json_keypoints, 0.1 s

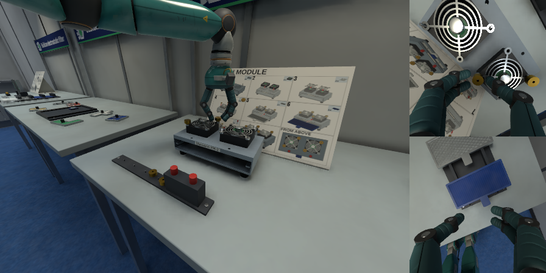R 367 -337 194, 25 -9 -96, -36 -93 -1, 47, tips 0 -33 145, 12 31 146, -12 31 146. L 578 240 120, 1 0 -100, -70 72 0, 26, tips 0 23 146, 12 -20 146, -12 -20 146. Base. Head 32 25. Camera 186 49 249, 77 48 -42, 53 -85 0
{"right": {"points": [337.4, -326.9, 309.4, 379.4, -305.8, 194.0, 355.0, -368.6, 193.3], "thumb": [0.0, -33.1, 145.1], "index": [11.5, 31.5, 146.4], "middle": [-11.5, 31.3, 146.4]}, "left": {"points": [577.7, 239.9, 239.7, 562.5, 256.8, 119.6, 594.3, 223.8, 119.7], "thumb": [0.0, 22.5, 145.6], "index": [11.5, -20.4, 146.4], "middle": [-11.5, -20.4, 146.1]}, "base": [0.0, 0.0, 0.000], "head": [0.555, 0.436]}

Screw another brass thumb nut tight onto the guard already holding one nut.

{"right": {"points": [337.4, -326.9, 309.5, 379.5, -305.5, 194.0, 354.9, -368.9, 193.3], "thumb": [0.0, -33.4, 145.2], "index": [11.5, 31.8, 146.5], "middle": [-11.5, 31.7, 146.4]}, "left": {"points": [577.6, 240.0, 240.7, 565.3, 254.1, 120.7, 591.4, 226.6, 120.7], "thumb": [0.0, 17.5, 145.6], "index": [11.5, -16.4, 146.4], "middle": [-11.5, -16.9, 146.1]}, "head": [0.554, 0.436]}
